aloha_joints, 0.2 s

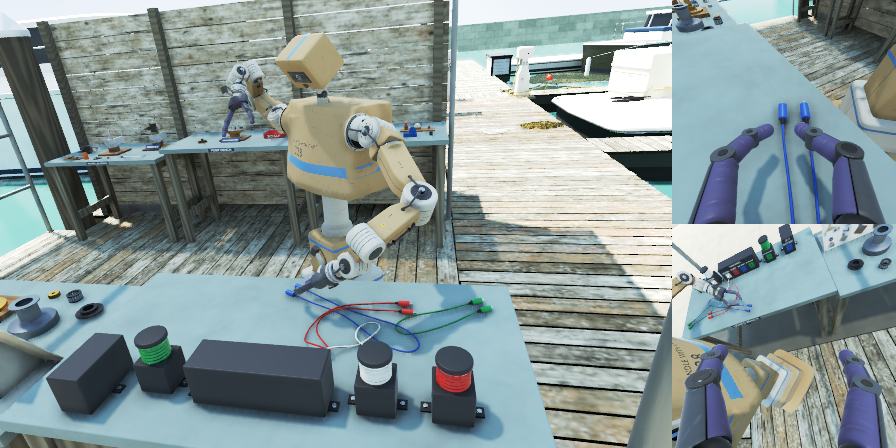R joints 56 103 15 142 -65 57 -116, 221 -281 1283, 42 54 -73, 46 -82 -34, 126, tips 0 -74 146, 0 74 147. L joints 27 60 -31 77 -70 28 104, 370 317 915, 18 -80 -57, -97 -22 0, 23, tips 0 20 146, 0 -20 147. Torso joints 567. Base. Camera 878 1206 1562, -53 -74 -41, -78 61 -8
[0.468, 1.040, -0.546, 1.349, -1.220, 0.492, 1.809, 0.18, 0.000, 0.020, 0.146, 0.000, -0.020, 0.147, 0.983, 1.795, 0.270, 2.487, -1.135, 0.987, -2.018, 1.00, 0.000, -0.074, 0.146, 0.000, 0.074, 0.147, 0.567, 0.000, 0.000, 0.000]

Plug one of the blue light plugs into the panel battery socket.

[0.462, 1.018, -0.541, 1.367, -1.204, 0.464, 1.830, 0.18, 0.000, 0.019, 0.146, 0.000, -0.020, 0.147, 0.983, 1.796, 0.269, 2.487, -1.136, 0.986, -2.018, 1.00, 0.000, -0.074, 0.146, 0.000, 0.074, 0.147, 0.567, 0.000, 0.000, 0.000]
